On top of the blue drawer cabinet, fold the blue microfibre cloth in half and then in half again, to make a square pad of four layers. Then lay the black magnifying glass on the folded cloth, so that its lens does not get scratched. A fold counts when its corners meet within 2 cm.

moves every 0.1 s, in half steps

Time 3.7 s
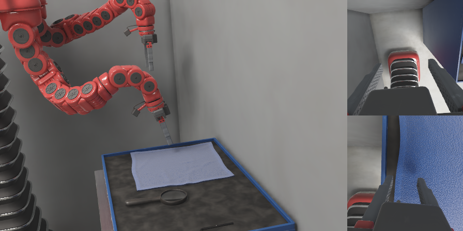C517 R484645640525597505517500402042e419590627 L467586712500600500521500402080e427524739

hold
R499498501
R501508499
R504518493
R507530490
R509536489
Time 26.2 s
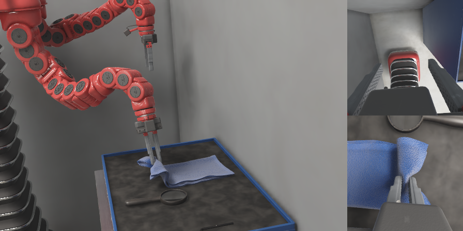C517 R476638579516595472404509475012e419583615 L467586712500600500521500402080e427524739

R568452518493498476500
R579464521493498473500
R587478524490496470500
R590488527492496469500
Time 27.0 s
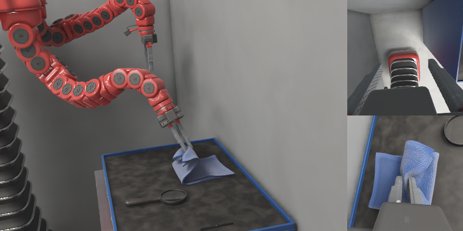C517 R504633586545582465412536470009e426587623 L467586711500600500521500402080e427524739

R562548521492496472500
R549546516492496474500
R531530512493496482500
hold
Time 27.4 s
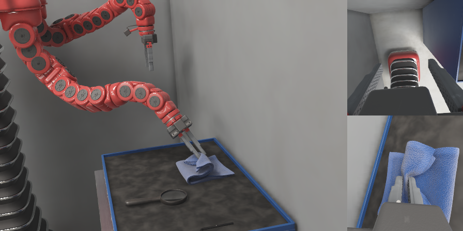C517 R514641588556574463418546466009e427594628 L467586711500600500521500402080e427524739

hold
R496500501
hold
hold
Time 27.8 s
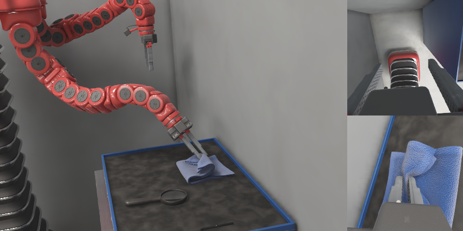C517 R514642589558572463419547465009e426595629 L467586712500600500521500402080e427524739

hold
R492502500
R487504498499502499511
R484504498
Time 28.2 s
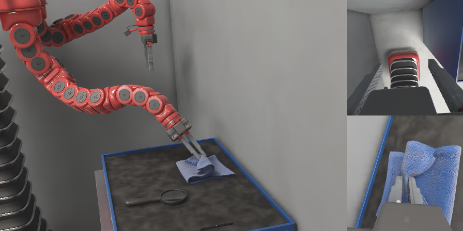C517 R513643588558572462419547466009e425596628 L467586712500600500521500402080e427524739

R484500498499502499525
R486496500
R487494498500500500521
R487492498
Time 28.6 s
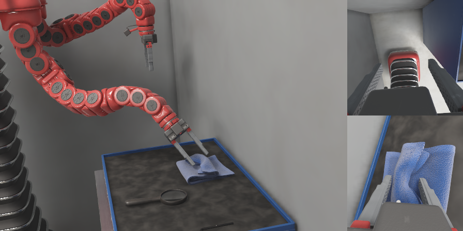C517 R511643588558572462419547466049e423597627 L467586711500600500521500402080e427524739

R487494498501500499515
R486494500
R489496500
R506498503
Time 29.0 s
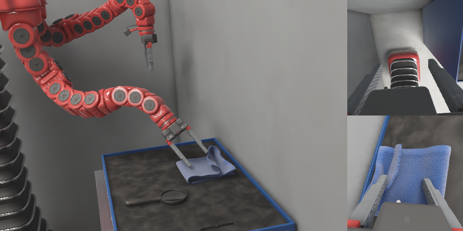C517 R509642587558572462419548466062e421597626 L467586711500600500521500402080e427524739

R530500507
R552500513
R565498518
R570496521
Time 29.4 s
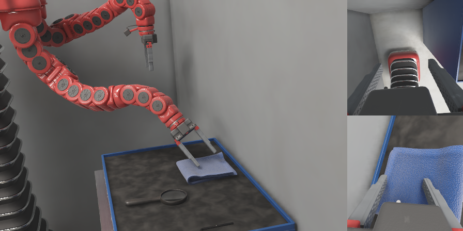C517 R518643589558572462419548467062e429595631 L467586711500600500521500402080e427524739

R572494522
R570494524e598424552
R566492525e593420535
R553472523e570426521
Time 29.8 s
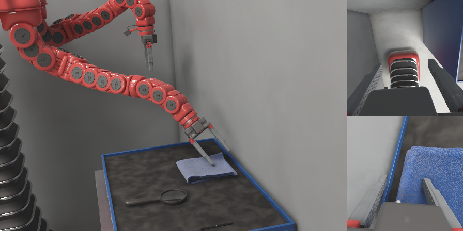C517 R530643592558572462419548467062e444584639 L467586712500600500521500402080e427524739

R537448517e542442512
R504436504e508470506
R476438495e476502498
R451450487
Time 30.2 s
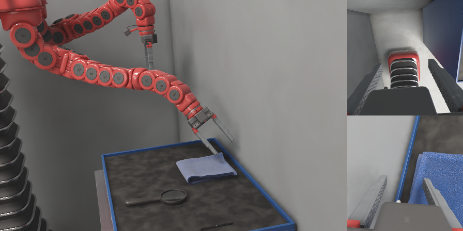C517 R531634593558572462419548466062e447579640 L467586712500600500521500402080e427524739

R444460488
R455476491
hold
R490494501
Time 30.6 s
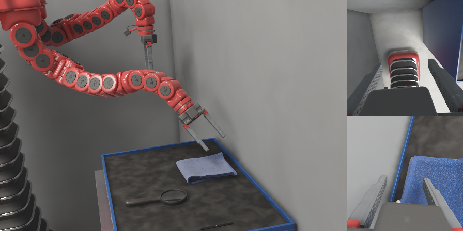C517 R525630591558572462419548466062e438584636 L467586711500600500521500402080e427524739

hold
hold
hold
hold
hold
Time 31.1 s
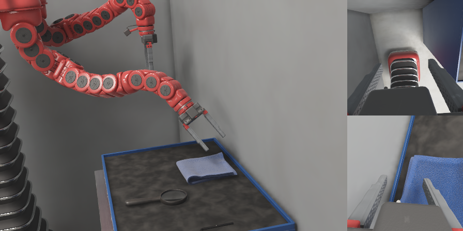C517 R525630591558572462419548466062e438584636 L467586712500600500521500402080e427524739

R496496499
R494496500
R494496500
hold
hold
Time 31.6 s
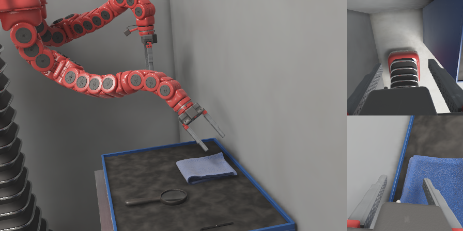C517 R524630591558572462419548466062e438584635 L467586711500600500521500402080e427524739

hold
R493502504496488504497
R490506510493476507495
R486510511490466510500
R486508517487460510497
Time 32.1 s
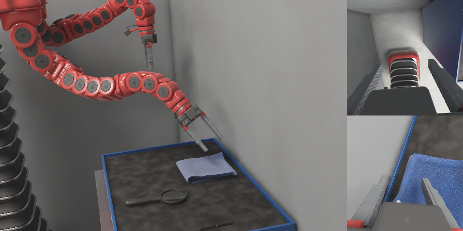C517 R523632592559573466421544456057e435587632 L467586712500600500521500402080e427524739

R483508517487458510500
R483512517487456510500
R484510518487456510500
R487510518487456510495
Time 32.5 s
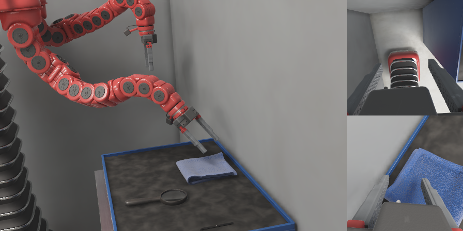C517 R521634595562574475433535435056e431590627 L467586712500600500521500402080e427524739

R487506518487458510500
R488504517487458510500
R488504520487458510500
R490504518487458510497
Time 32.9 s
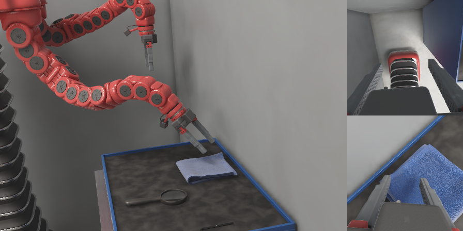C517 R519636597563576485449526418051e429591623 L467586711500600500521500402080e427524739

R493504518486458511500
R493504518486456511500
R493504521487456513500
R491504520489458511497
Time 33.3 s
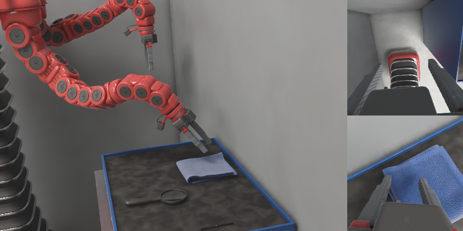C517 R519637600560580494471515406048e430590621 L467586711500600500521500402080e427524739

R493502518487458510500
R494502520487458510500
R495502521486458511500
R494502520487458513497
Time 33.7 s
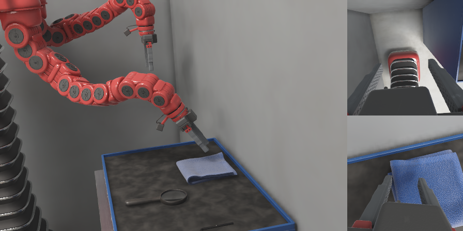C517 R518638603556583502494507400045e433587620 L467586711500600500521500402080e427524739

R494500520487458513500
R496498518487460510500
R496496513491472506500
hold
